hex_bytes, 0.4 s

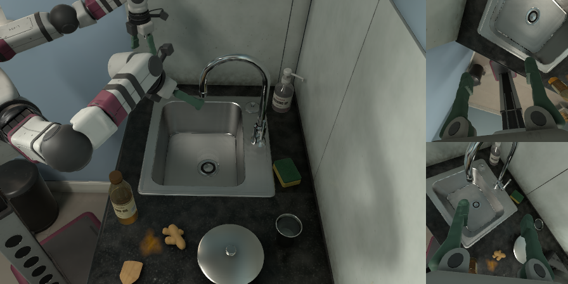R -69 644 750, 55 72 42, 66 -8 -74, 100. L -226 726 1064, 0 100 0, 69 0 -73, 100. Camera 1857, 1 74 67, 100 -1 0

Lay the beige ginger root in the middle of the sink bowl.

68F990BEB9BE7D38C2000803804800800800800000
